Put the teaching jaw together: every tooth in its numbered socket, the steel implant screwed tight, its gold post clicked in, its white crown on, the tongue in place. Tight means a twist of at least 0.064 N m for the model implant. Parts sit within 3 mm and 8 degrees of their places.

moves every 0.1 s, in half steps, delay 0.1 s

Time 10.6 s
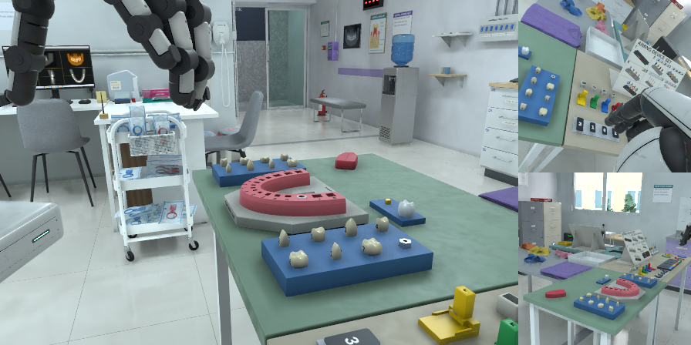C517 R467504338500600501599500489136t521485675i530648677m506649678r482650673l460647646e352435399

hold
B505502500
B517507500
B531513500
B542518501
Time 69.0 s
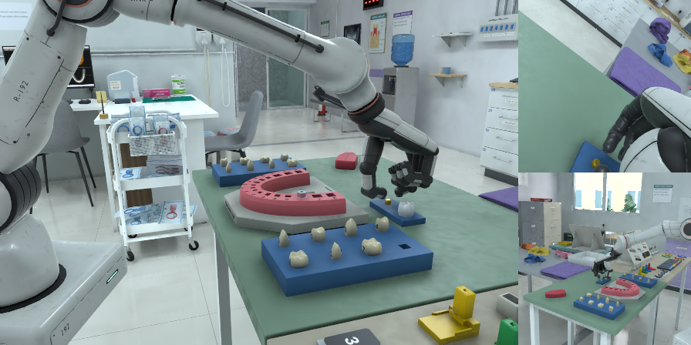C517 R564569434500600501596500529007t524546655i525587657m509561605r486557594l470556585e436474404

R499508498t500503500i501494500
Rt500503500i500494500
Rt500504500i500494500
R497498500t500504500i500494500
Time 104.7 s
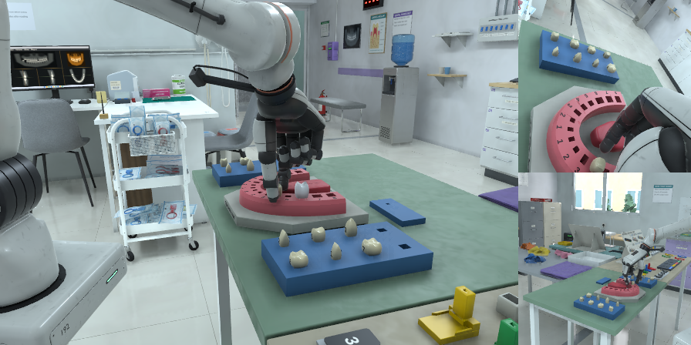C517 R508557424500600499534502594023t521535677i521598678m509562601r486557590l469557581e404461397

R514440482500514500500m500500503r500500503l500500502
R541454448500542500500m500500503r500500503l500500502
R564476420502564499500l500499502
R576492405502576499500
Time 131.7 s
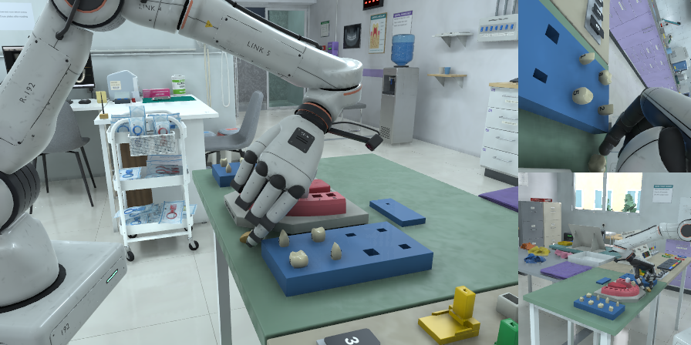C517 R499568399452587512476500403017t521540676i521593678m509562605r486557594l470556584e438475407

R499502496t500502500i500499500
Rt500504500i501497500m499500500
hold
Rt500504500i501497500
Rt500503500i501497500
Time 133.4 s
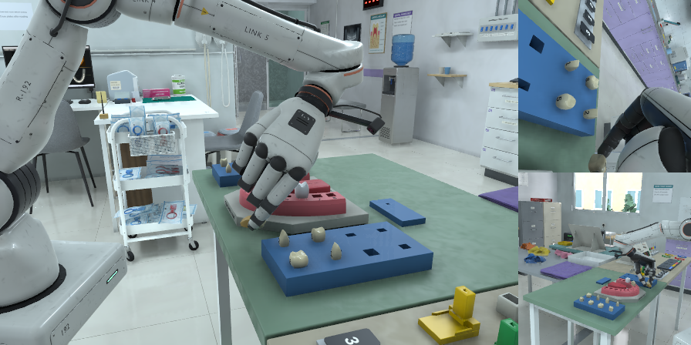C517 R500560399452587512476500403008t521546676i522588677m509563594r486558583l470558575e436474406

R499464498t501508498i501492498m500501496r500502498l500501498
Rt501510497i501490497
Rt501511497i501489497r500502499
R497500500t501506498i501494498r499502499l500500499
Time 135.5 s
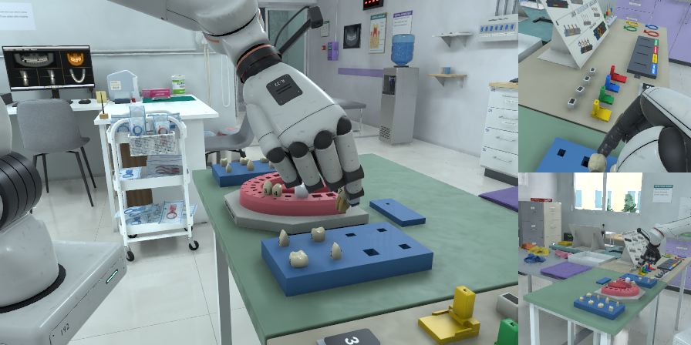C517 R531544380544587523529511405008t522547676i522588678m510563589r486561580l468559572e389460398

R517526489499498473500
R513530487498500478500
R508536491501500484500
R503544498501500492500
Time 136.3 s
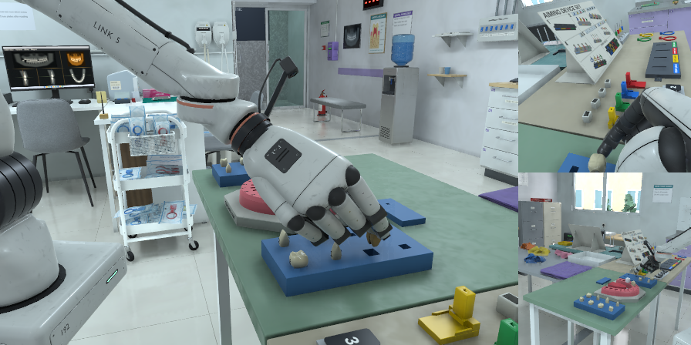C517 R539555376564572525534502406008t522547676i522588678m510563589r486561580l468559572e393460398

Rt500505499i500495499
hold
Rt501505499m499500501l501500501
R496502501500504500500
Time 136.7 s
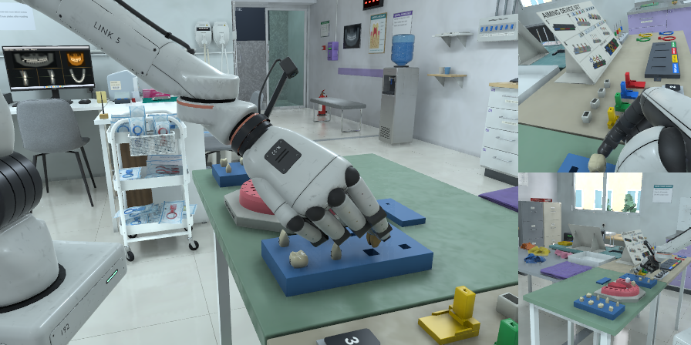C517 R539555376565572524534502406009t522546676i522589678m510564589r486561580l468559572e393460398

R496506501500508500500
R497510502500510500500
R497510502500508500500
R497510502
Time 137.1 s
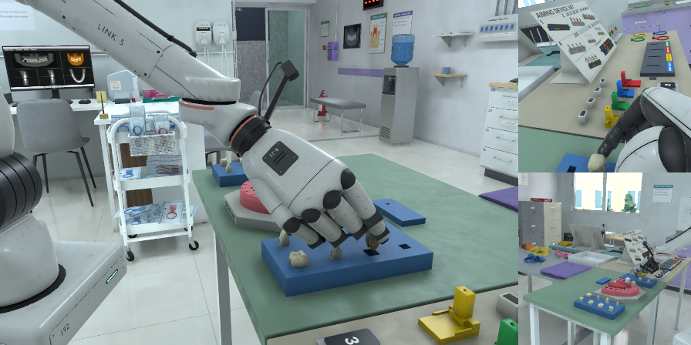C517 R538557376566572521529502404009t522546676i522589678m509564589r486561580l469559573e394460398

R498510501
R499512498
R497512500
R497514500
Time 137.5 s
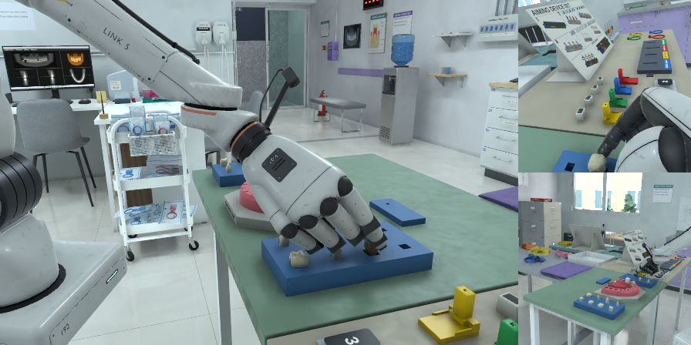C517 R538559376566572520527502404009t522546676i522589678m509564589r486561580l469559573e396461398

R497514500
hold
hold
Rt500505499
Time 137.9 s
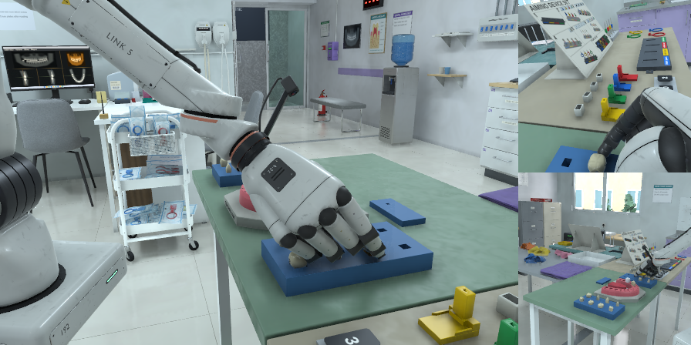C517 R538562376566572520528502404009t522546676i522589678m509564589r486561580l469559573e397461398

Rt500502500i500498500
Rt500499500i500501500
Rt500499500i500501500
Rt500498500i500502500
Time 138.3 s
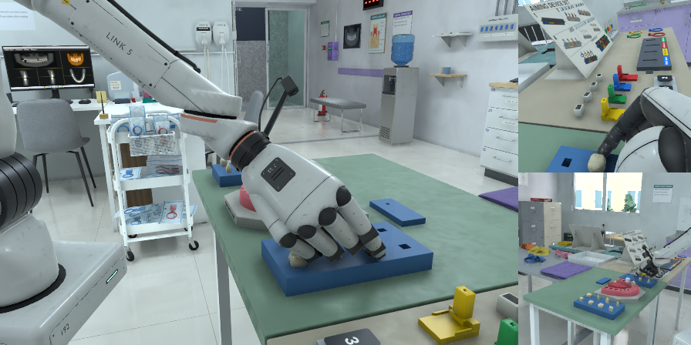C517 R538562376566572520528502404010t522545677i522589678m509564589r486561580l469559573e397461398

Rt500498500i499502500
Rt500494500i499505500m500499501r500499501l500499501
Rt500490500i500512500m500498507r500497504l501497504
Rt500491500i500513500m500500507r500496506l500499504
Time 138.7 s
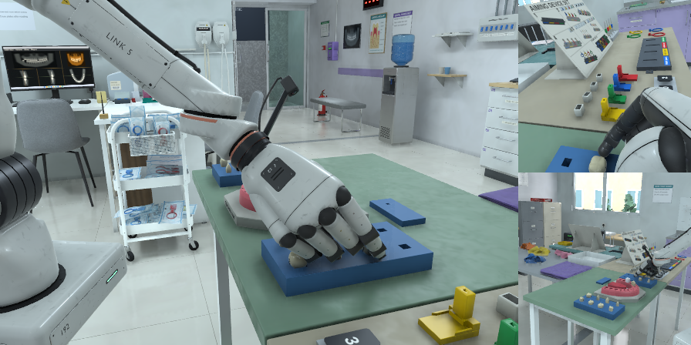C517 R538562376566572520528502404015t522542677i521592678m509564590r486561580l469559573e397461398

Rm500499505r500498508l501498507
R500500500i499500500m500500508r500499506
Ri500496500m500499508r500500506l501500504
R500496500m500499505r500500503l501500502
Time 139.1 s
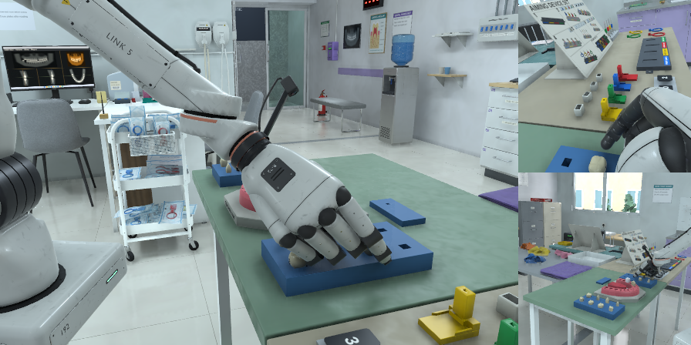C517 R538562376566572520527502404028t522533677i521604678m509562599r486557589l469556580e397461398

R500478500497500502500m500500503r500500503l501500502
R502458499493498508500l500500502
R503460500489494516500l500500502
R507474502486488521500
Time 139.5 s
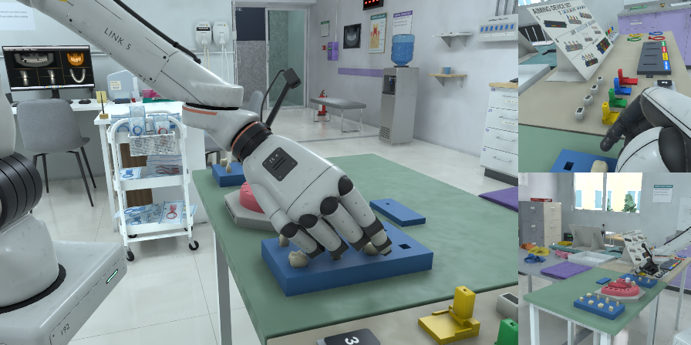C517 R538558376564574519528500404027t522533677i522601678m509561605r486557593l470556583e395460398

R510482503484486525500l501499501
R510482503481486528500
R510482503481482530500
R511484504480478536500
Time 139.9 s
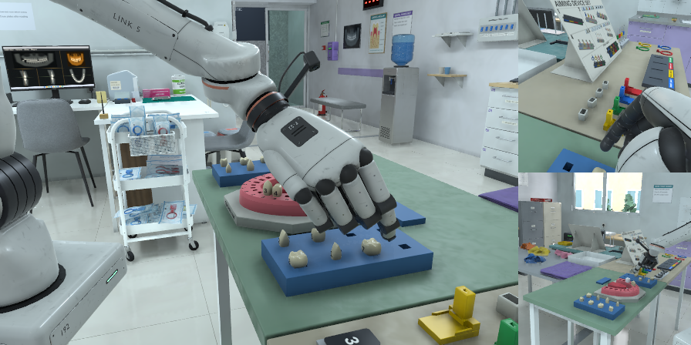C517 R539554377548587514537495407027t522533677i522601678m509562605r486557594l470555585e397461398

R511486504478472537500
R511488504477460533500
R508490501480450526500
R504492499485444517500
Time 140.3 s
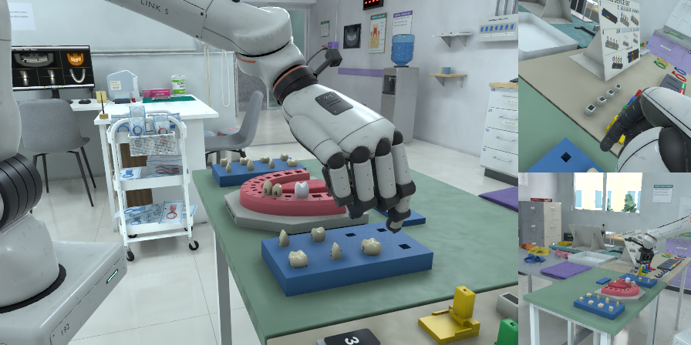C517 R540552377521598507558493419027t522533677i522601678m509562605r486557594l470555585e404462398

R502494499490444510500
R499496498492450506500
R498498497494454502500
R498496497496456501500
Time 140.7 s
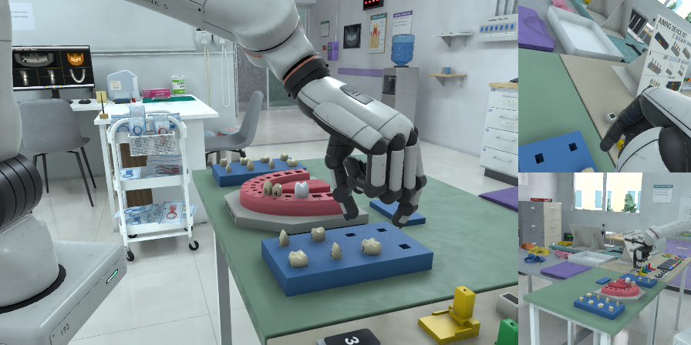C517 R540551378508600503586495449027t522533677i522601678m509562605r486557594l470555585e405462397

R499496496498458501500
R499498496498460501500
R499498496497460502500
R499498498497458502500
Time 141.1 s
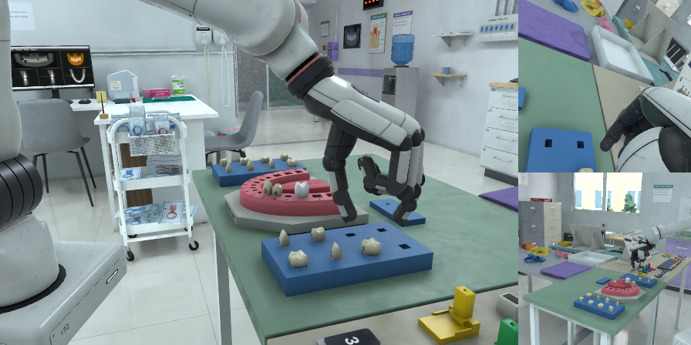C517 R540551378505600502598496479027t522533677i522601678m509562605r486557594l470555585e405462395

R500500497500456503500
R499502496500456503500
R498512497501460504500
R499522498501464504500
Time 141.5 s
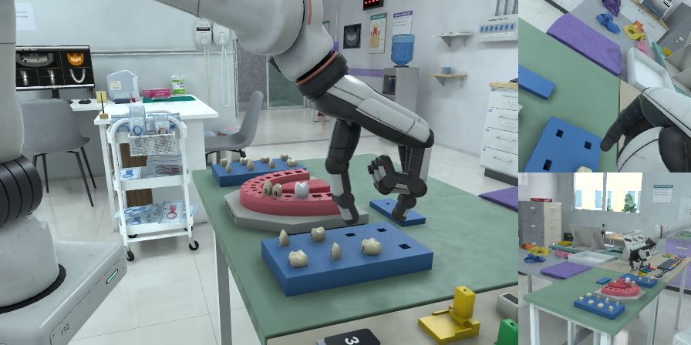C517 R541551377502600500599498512027t522533677i522601678m509562605r486557594l470555585e410463393

R499518498501478502500
hold
hold
hold
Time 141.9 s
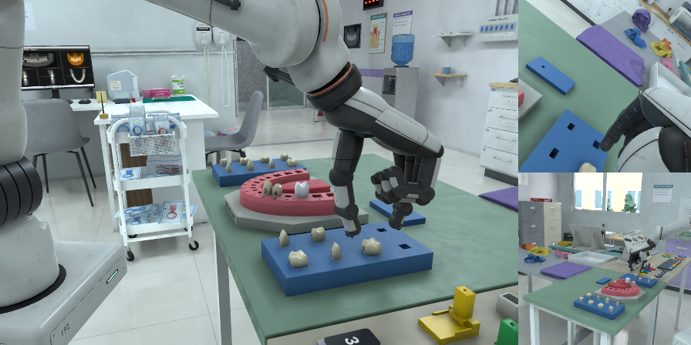C517 R541554377500600501595499530027t522533677i522601678m509562605r486557594l470555585e414464391

hold
hold
R499508498t500505500i500495500
R497518500
R497524500498500501500t500505500i500495500
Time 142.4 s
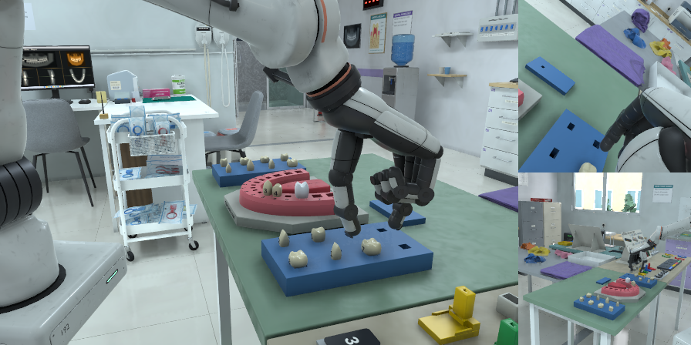C517 R541555377500600501596499529025t522534677i522600678m509562605r486557594l470555585e415464391

R497522500t499504500i499495500
R497522500t499504500i499495500
R497520500t500504500i500494500
R500510500t500504500i501494500
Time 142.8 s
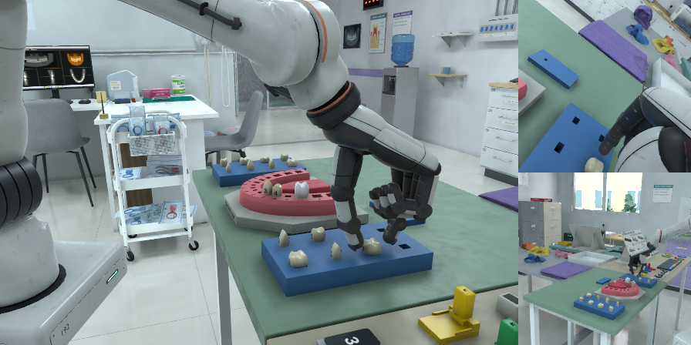C517 R540560377500600500596500529016t521540677i521593678m509562605r486557594l470555585e416465390

Rt500504500i501494500
R497500500t500504500i501494500
Rt500499500i500494500
Rt500503499i500495499
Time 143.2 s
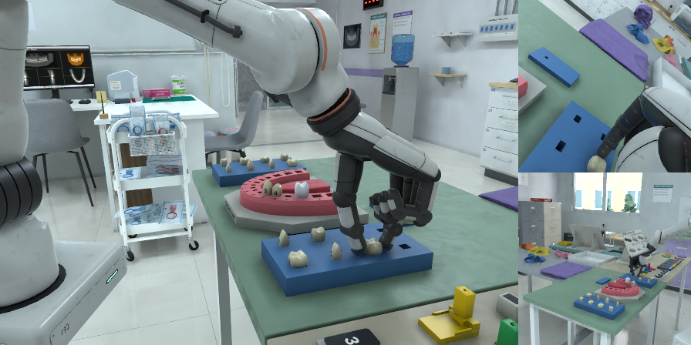C517 R541562377500600500596500529009t521544677i522587679m509562605r486557594l470555585e416465390

Rt501510497i501490496m500500497r500501497l500501497
Rt502518495i503485494m500499495r500500496l501500496
Rt502519494i503484494m500500495r500500496l501501496
Rt501518495m500500495r500500496l501501496
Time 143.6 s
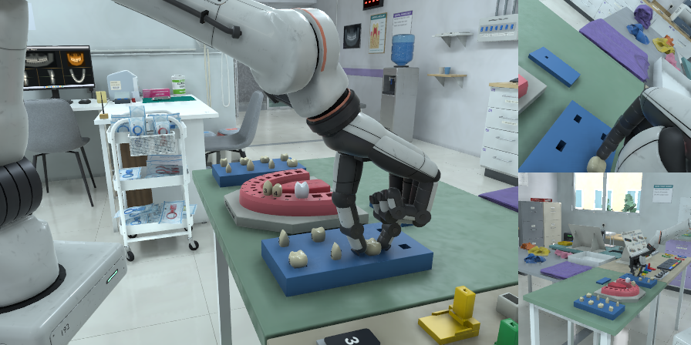C517 R541562377500600500596500529007t522545676i522584678m509562603r486557591l470556582e416465390

R498498501m500500495r500500496l501501496
R498486501m500500496r500501496l500501497
R497468500m500500496r500501496l500501497
R499442498t502517495m500500496r500501496l500501497
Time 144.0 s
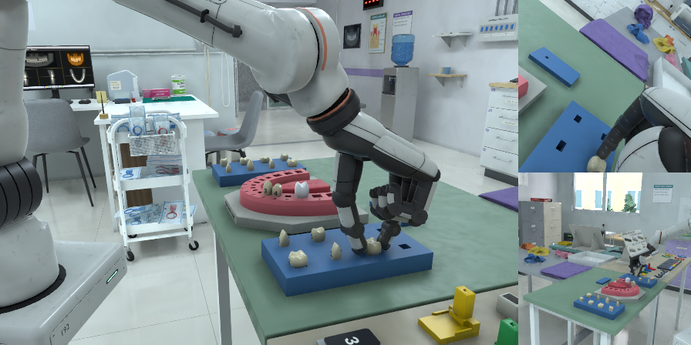C517 R541561377500600500596500529007t521545676i523584678m509562597r486557586l470557577e416465390

R498422504500496500500m500500496r500501496l500501497
R489416529500474500500m500500496l500501497
R480426559500450500500m500501497r499502498
R474458581501430502500
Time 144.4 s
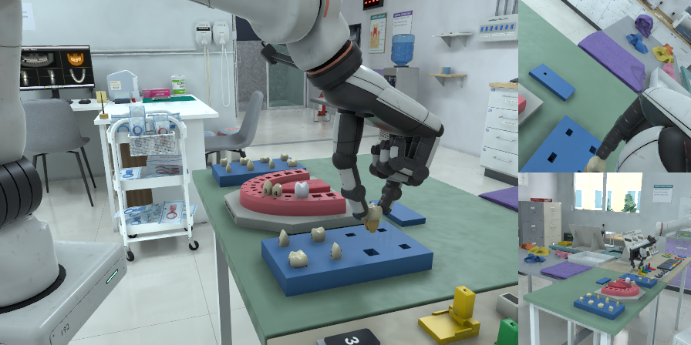C517 R540546380500600500593500537007t521545676i523584678m509562592r486558581l469559573e413464391

R470488595502414503500
R469504600502410503500m500501499r500502499
R469504600502410503500
R466504600502412503500
